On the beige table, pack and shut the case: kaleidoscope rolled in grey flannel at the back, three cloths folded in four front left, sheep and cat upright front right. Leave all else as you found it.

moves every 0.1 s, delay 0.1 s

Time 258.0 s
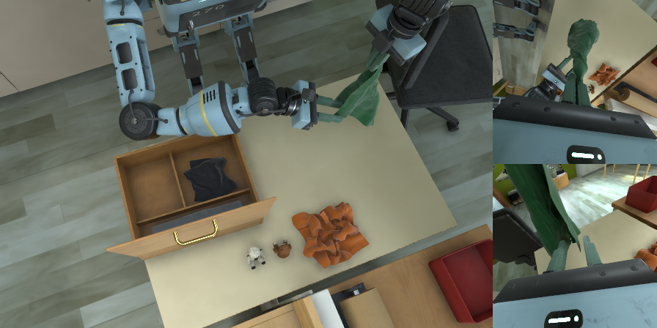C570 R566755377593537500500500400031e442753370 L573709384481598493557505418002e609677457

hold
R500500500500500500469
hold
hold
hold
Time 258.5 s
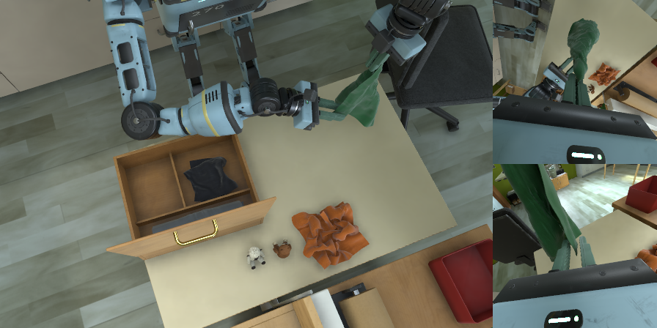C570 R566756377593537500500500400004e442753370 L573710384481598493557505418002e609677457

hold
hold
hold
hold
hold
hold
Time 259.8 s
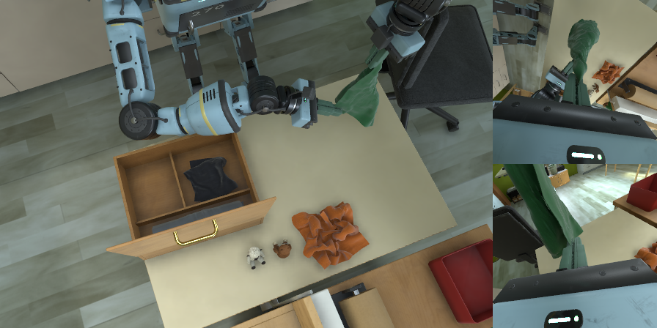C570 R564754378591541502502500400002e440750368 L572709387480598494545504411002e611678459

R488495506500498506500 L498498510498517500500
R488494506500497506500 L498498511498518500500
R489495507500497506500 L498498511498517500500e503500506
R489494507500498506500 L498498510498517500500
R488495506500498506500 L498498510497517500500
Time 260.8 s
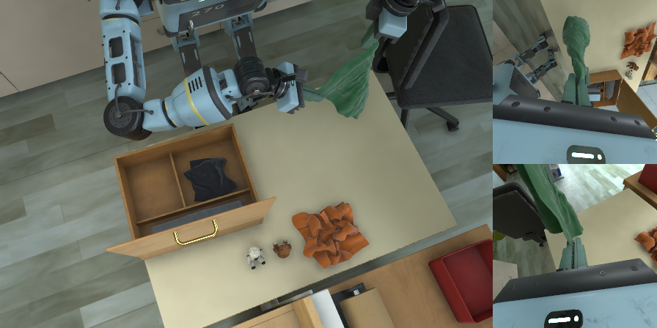C570 R551748385580560509510502401002e435737364 L570707398478598498480494402002e615682463

R488496506500498506500 L498501510498517500500
R488495507500497506500 L498501510498517500500e503502505
R489495507500497505500 L499502510498518500500
R490496506500498505500 L499502510497518500500
R489496506500498506500 L498503510497517500500
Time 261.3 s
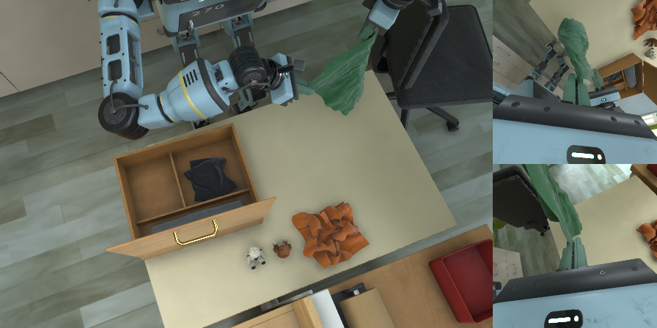C570 R544746388573568512514503401002e434732363 L569708404478598501449489415002e617684465

R489496507500498506500 L499503510498517500500
R489497507500497506500 L499503510498517500500
R489497506500497506500 L499504510498517500500
R489497506500498506500 L499504509498517499500
R489496507500498505500 L498504509498517500500e502502504
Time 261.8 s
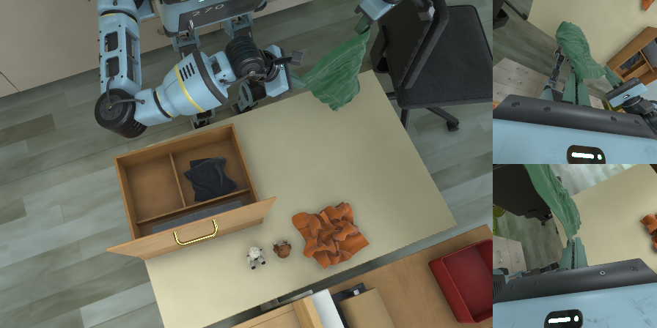C570 R538744392564575515518504402002e434727362 L569710409479598503424486436002e619687467

R490497506500498505500 L498504509498516500500
R494498504 L499503505498510500500
R498499502500499501500 L500501501
R500500500
hold
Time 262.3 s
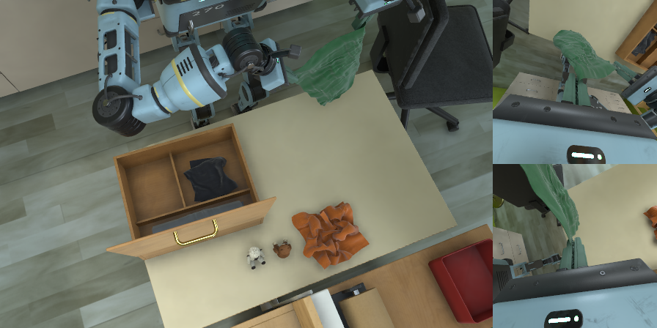C570 R535742394559579516520505402002e434725362 L568711412480598504414485452002e620688468

hold
hold
R496499503501499503500e500493500 L499502504499508501500
R491498506501498505500 L499505508498515501500
R489497507500498506500 L499506509497518502500
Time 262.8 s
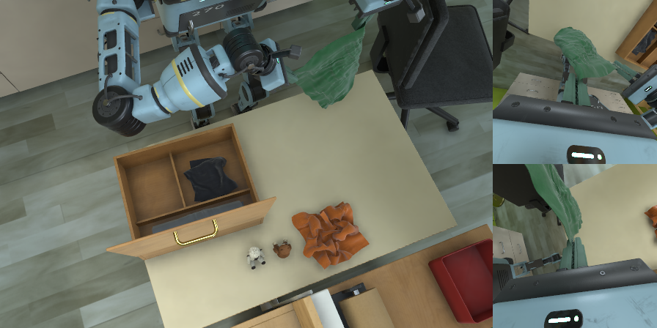C570 R534742395557580518521507402002e434723362 L568712413480598504410483459002e621689469

R490498507500498506500 L498506509498518502500
R490497507500498506500 L498506509498518502500
R490498506500497505500 L498507508498517502500
R490498507500497505500 L498507508498517502500
R490497507500498506500 L498507508497517502500
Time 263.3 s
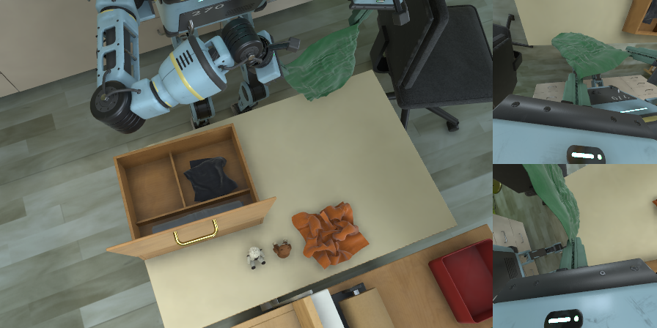C570 R528741398547586520524509403002e435719362 L567715418478597506403479491002e623693470

R490497507500498506500 L498508508497517502500
R490498507500498506500 L498508508498517501500
R491499507500497506500 L497508508498518501500
R490499507500497506500 L497508508497518502500e502503505
R491499507500498505500 L498509508497517502500
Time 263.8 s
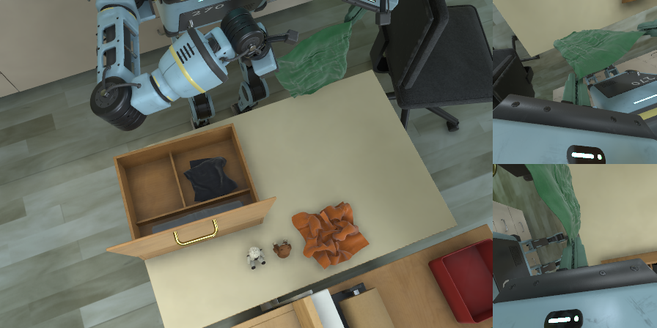C570 R522739402537591521527511405002e436715362 L566720422478597509406477525002e624697472

R491499507500498505500 L498509508498517502500
R491499507500498506500 L497510507498517502500
R491499507501498506500 L497510507498517502500
R491500507501497506500 L497510507498517502500
R491500507500497505500 L496510507497518502500
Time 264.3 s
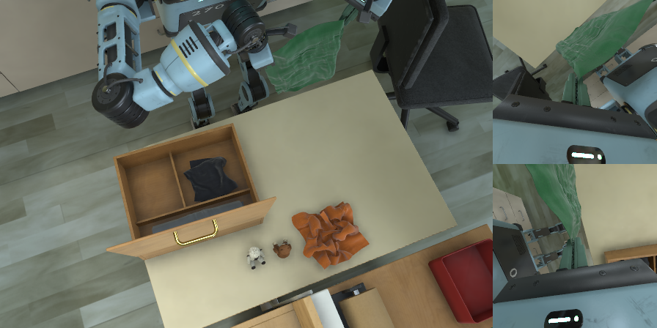C570 R517739406526594523530515406002e438713363 L564725426478597511420476555002e625700473

R491500507500498506500 L496511506497518502500
R492499507500498506500 L496511506497517502500
R492500507500498506500 L497512507498517502500
R492501508500498505500 L496512507498517502500
R491501508500497505500 L496512506497518502500e500503501
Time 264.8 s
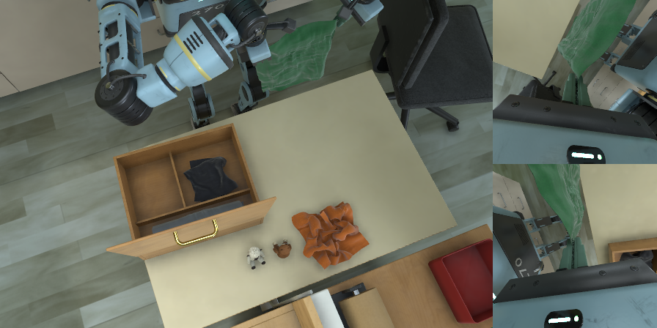C570 R512739410515596524532518407002e440711363 L562732430479597513444477579002e626705473

R492500507500497506500 L496511506497517501500
R494500506501498505500 L496509505498513501500
R496500504500499503500e501494501 L497507503499510501500
R498501502
L500501501
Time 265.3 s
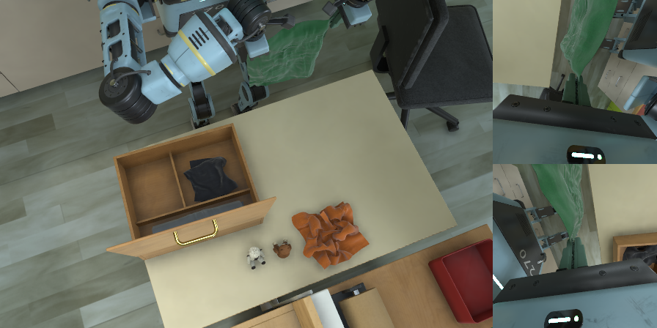C570 R509739413506597524534520408002e442708364 L560737432480597515466479592002e626706473

hold
hold
hold
hold
hold
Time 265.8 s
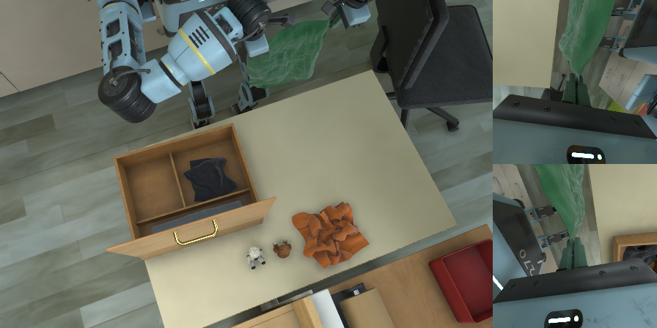C570 R509739413507597524534520408002e442709364 L560737433480597515466479592002e626706473

hold
hold
hold
hold
hold
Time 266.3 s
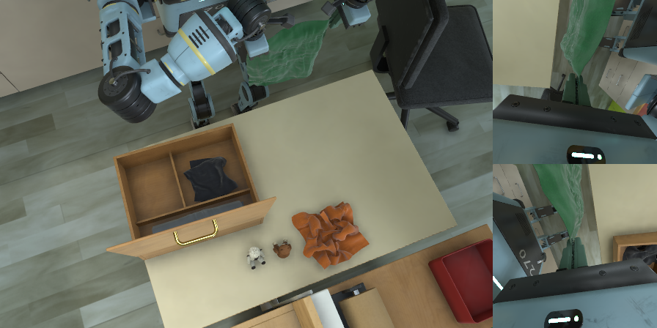C570 R509739413507597524534520408002e442709364 L560737433480597515466479592002e626706473

hold
hold
hold
hold
hold
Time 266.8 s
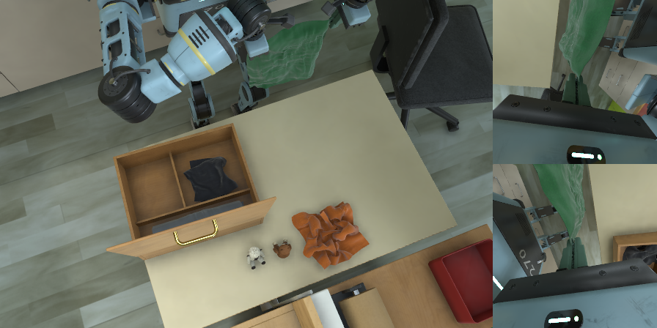C570 R509739413507597524534520408002e442709364 L560737433480597515466479592002e626706473

hold
hold
hold
hold
R500508500 L501508500
